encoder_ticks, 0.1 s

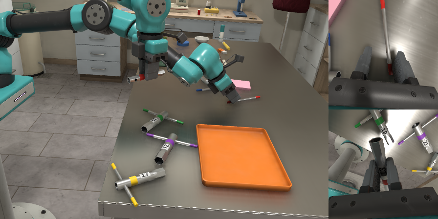R joints -21 45 80 -21 65 -17, 700 -86 174, 0 -1 -100, 75 -66 0, 16. L joints -7 75 47 -66 36 -113, 967 171 23, 63 21 -75, 32 -95 0, 42. Camera 847 -890 497, -10 88 -47, 99 15 6
1812,2558,2953,1807,2783,1854,16,1966,2899,2584,1298,2454,766,42

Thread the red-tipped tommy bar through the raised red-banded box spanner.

1812,2558,2953,1807,2783,1854,0,1969,2895,2584,1311,2464,759,42
